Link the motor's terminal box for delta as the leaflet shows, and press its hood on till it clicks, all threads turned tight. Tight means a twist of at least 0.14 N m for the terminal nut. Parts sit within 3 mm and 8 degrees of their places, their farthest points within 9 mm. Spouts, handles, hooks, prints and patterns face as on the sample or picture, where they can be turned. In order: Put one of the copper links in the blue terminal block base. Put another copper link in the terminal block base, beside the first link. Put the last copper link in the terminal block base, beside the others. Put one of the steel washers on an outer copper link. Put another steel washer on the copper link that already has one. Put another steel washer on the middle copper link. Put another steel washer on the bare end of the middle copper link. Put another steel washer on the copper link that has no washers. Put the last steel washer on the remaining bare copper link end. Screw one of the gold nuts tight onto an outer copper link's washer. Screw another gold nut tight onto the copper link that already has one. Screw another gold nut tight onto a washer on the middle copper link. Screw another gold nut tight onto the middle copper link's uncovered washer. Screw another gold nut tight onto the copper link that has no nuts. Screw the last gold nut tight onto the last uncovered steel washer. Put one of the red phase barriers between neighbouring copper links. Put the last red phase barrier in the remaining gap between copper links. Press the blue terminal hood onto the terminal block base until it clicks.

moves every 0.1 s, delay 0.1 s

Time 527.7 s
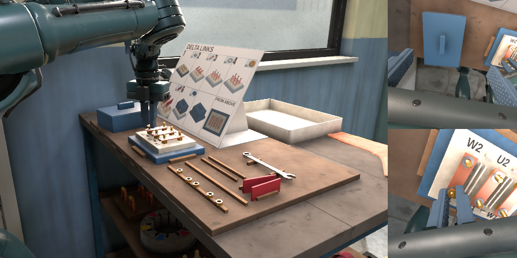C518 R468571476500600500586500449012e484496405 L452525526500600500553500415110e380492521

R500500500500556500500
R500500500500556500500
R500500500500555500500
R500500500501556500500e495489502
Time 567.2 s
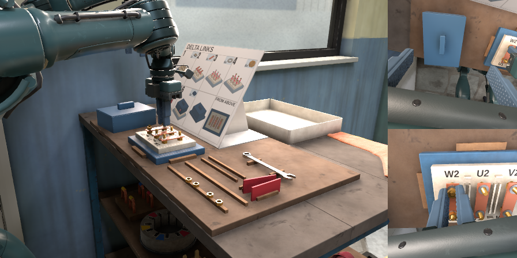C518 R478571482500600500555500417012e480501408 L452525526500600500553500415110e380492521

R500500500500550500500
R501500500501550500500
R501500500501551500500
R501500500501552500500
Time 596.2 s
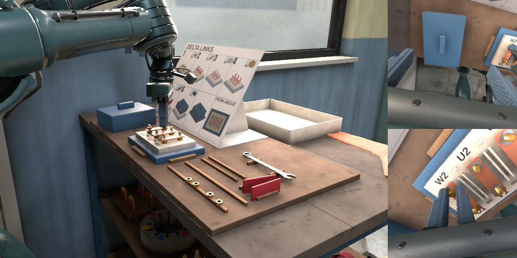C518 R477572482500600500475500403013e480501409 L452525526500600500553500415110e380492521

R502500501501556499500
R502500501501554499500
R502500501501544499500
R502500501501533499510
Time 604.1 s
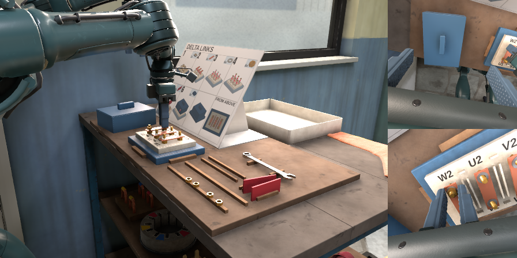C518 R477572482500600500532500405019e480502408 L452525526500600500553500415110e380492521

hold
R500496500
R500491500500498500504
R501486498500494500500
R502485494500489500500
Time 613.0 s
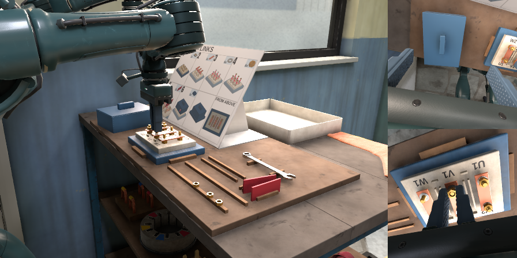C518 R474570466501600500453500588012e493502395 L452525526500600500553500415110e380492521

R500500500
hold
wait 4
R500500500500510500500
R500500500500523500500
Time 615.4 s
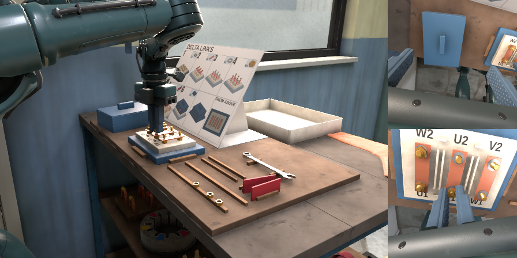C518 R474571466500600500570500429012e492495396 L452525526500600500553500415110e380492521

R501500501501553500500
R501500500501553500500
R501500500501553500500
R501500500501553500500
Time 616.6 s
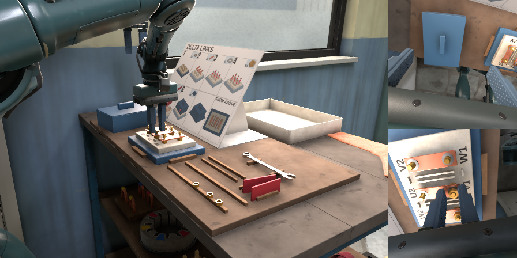C518 R474571466500600500419500441019e488489398 L452525526500600500553500415110e380492521

R500500500500488500500
R500500500500477500500
R499500500500462500500
R500500500500451500500
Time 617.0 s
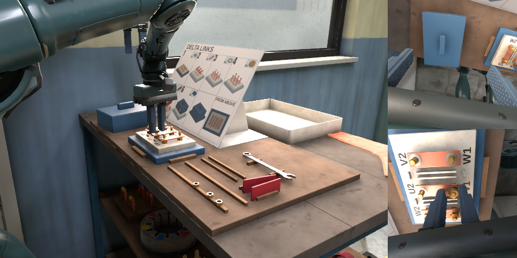C518 R474571466501600500435501424019e489490397 L452525526500600500553500415110e380492521

R500500500499446500500
R500500500499445500500
R500500500500444500500
R500501500500444500500
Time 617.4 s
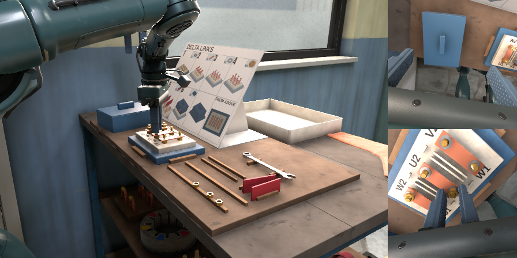C518 R474571466501600500497500400019e490493397 L452525526500600500553500415110e380492521

R500500500500445500500e502504498
R499500500500445500500
R500500500500445500500
R500501500499444500500
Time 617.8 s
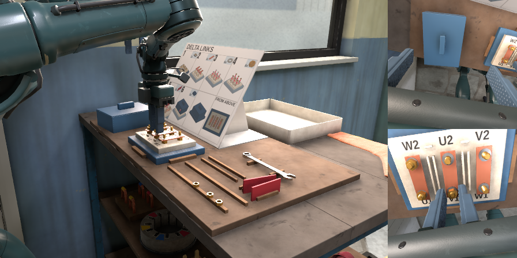C518 R474571466500600501577500436019e492496396 L452525526500600500553500415110e380492521

R500500500499444500500
R499500500500444500500
R500500500500444500500
R500500500500445500500
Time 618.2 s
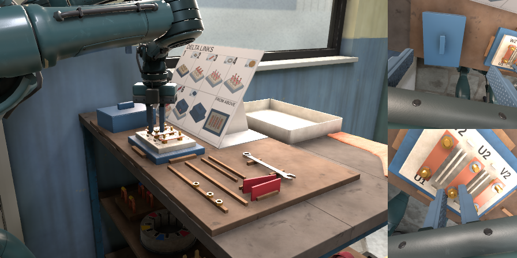C518 R474571466500600500600500502019e492498395 L452525526500600500553500415110e380492521

R500500500500445500500
R500500500500444500500
R500500500499444500500
R500500500499444500500e500500499
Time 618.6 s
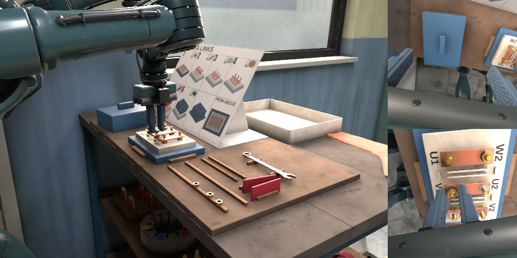C518 R474571466500600501561499580019e493501395 L452525526500600500553500415110e380492521

R500500500500445500500
R500500500500445500500
R500500500499444500500
R500500500499444500500
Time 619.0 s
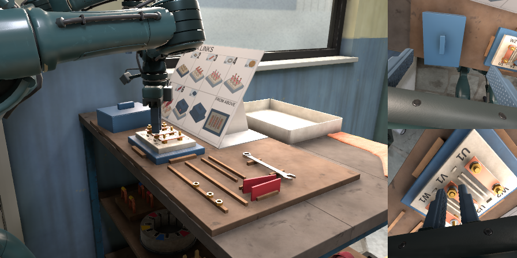C518 R474571466500600500485500599019e493502395 L452525526500600500553500415110e380492521

R499500500499445500500
R500500500500447500500
R500500500500455500500
R500501500500467500500
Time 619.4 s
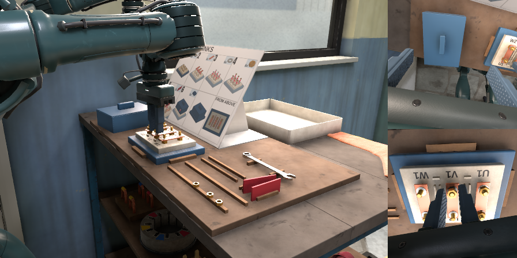C518 R474571466501600500420500560019e494504394 L452525526500600500553500415110e380492521

R500501500500482500500
R500500500
hold
R500500500499500500489
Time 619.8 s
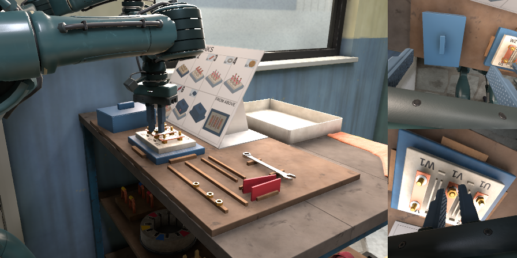C518 R474571466501600500408500540019e494504394 L452525526500600500553500415110e380492521

R500500500
hold
hold
hold
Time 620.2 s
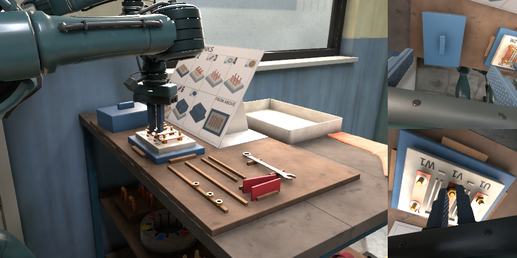C518 R474571466501600500408501540012e493504395 L452525526500600500553500415110e380492521

hold
R500500500501512500500
R500500500501525500500
R500500500501538500500
R500500500501549500500
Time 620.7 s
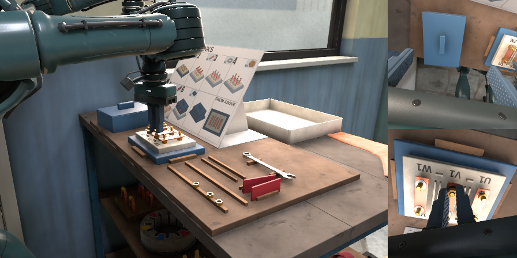C518 R474571466501600500426501567012e493504395 L452525526500600500553500415110e380492521

R500500500501554500500e499493501
R500500500501556500500
R500500500501555500500
R500500500501555500500
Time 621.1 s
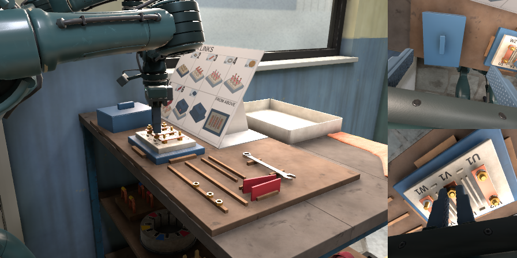C518 R474571466500600499496501600012e493501395 L452525526500600500553500415110e380492521

R500500500501556500500
R500500500501556499500
R500500500501555499500
R500500500501555499500
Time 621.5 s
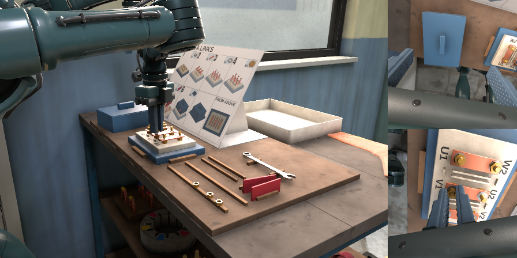C518 R474571466500600500569500572012e493500395 L452525526500600500553500415110e380492521

R500500500501556499500
R500500501500556499500
R500500501500556499500e497492502
R500500501501555499500
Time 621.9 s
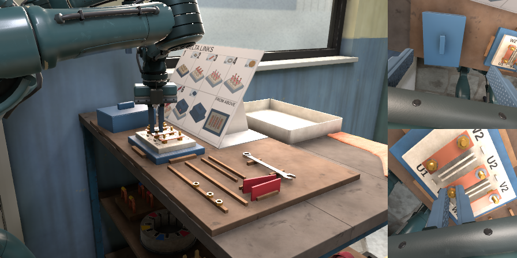C518 R474571466500600500600500500012e492498395 L452525526500600500553500415110e380492521

R500500501501555499500
R500500501500556500500
R501500501500555500500
R501500501501556499500
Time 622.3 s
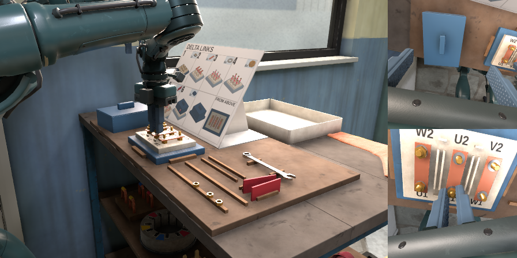C518 R474571466500600500570500428012e492496396 L452525526500600500553500415110e380492521

R501500500501556499500
R501500500501556499500e496489502
R501500500500556500500
R501500500500556500500
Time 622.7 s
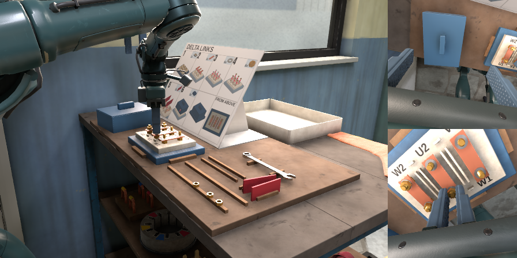C518 R474571466500600500496500400012e490493397 L451525526500600500553500415110e380492521

R501500500501556499500
R501500500500555499500
R501500500500544499500
R501500500500531499510
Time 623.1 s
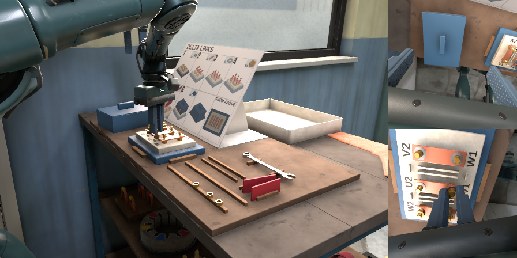C518 R474571466500600500429500429012e489490398 L452525526500600500553500415110e380492521

R501500500500518499507
hold
hold
R500500500500498500500
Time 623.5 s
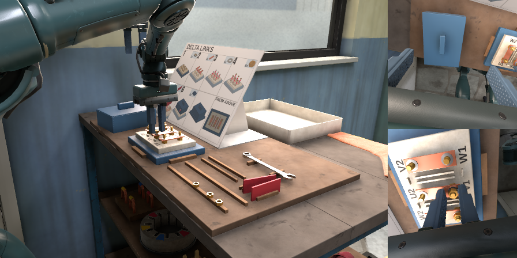C518 R474571466501600499419500442019e488489398 L452525526500600500553500415110e380492521

R500500500500488500500
R500500500500476501500
R500500500500462501500
R500500500500451500500
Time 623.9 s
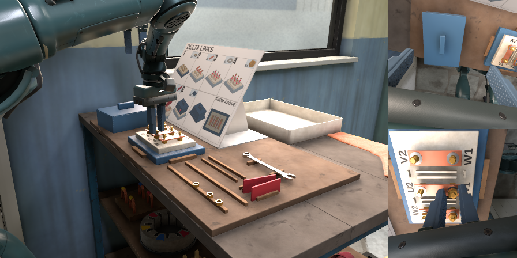C518 R474571466500600500442500419019e489490397 L452525526500600500553500415110e380492521

R499500500500446500500
R500500500500444500500
R500500500500445500500
R500500500499445500500
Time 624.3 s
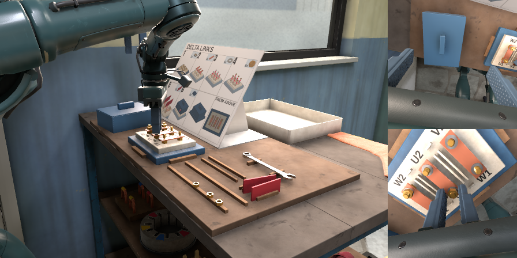C518 R474571466500600500516500401019e491494396 L452525526500600500553500415110e380492521

R500500500499444500500
R500501500500445500500
R500501500500445500500
R499500500500445500500
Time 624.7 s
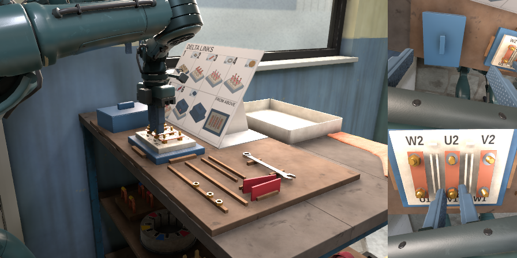C518 R474571466501600500583499444019e492497396 L452525526500600500553500415110e380492521

R500500500500445500500
R500500500500445500500e501502499
R500500500499444500500
R500500500499444500500
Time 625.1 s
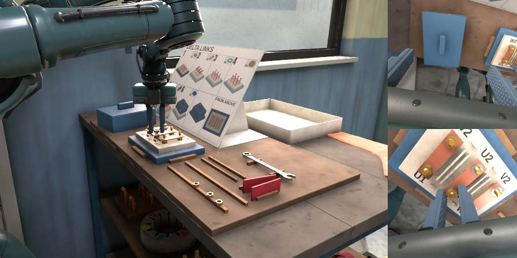C518 R474571466501600500599499511019e492499395 L452525526500600500553500415110e380492521

R500500500500445500500
R500500500500444501500
R500500500499445500500
R500500500499445500500
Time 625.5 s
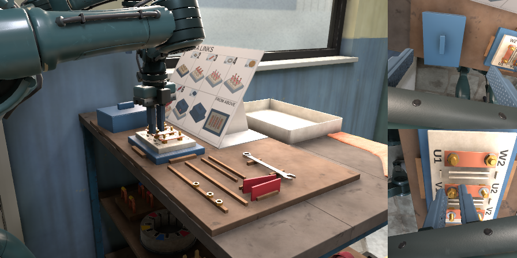C518 R474571466501600500552500585019e493501395 L452525526500600500553500415110e380492521

R499500500500445500500
R500500500500444501500
R500500500499445500500
R500500500499444500500
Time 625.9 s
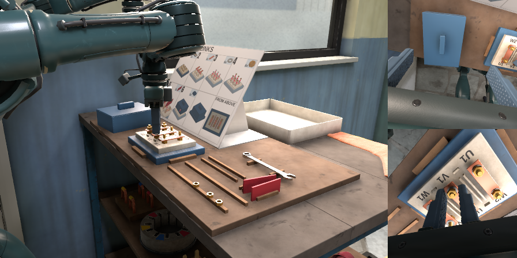C518 R474571466501600500475500597019e493503395 L452525526500600500553500415110e380492521

R499500500500445500500e500501501
R500500500500447501500
R500500500500455500500
R500501500500467500500
